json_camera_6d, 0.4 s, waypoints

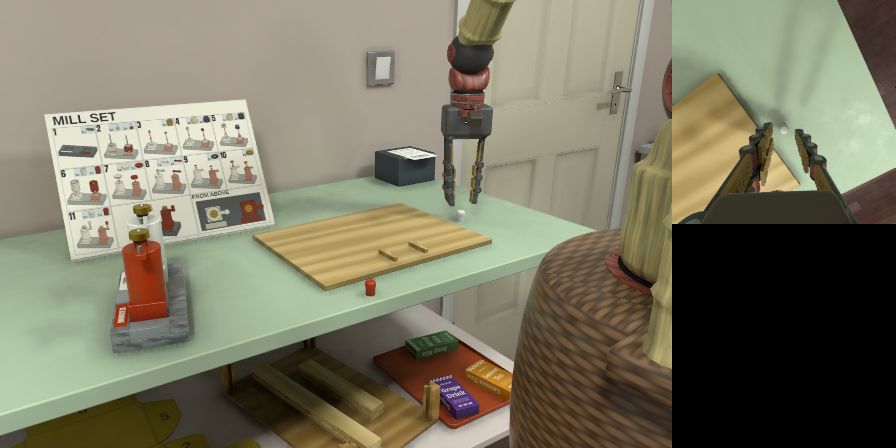R 259 -63 1167, 2 94 33, 100 -2 1, 35. Camera 1253, -2 -94 -33
{"arm": {"position": [0.259, -0.063, 1.167], "rotation": [-0.016, -0.330, 0.944, 1.000, -0.021, 0.010], "gripper": 0.035}}

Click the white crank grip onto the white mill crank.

{"arm": {"position": [0.258, -0.033, 1.180], "rotation": [-0.016, -0.330, 0.944, 1.000, -0.021, 0.010], "gripper": 0.035}}
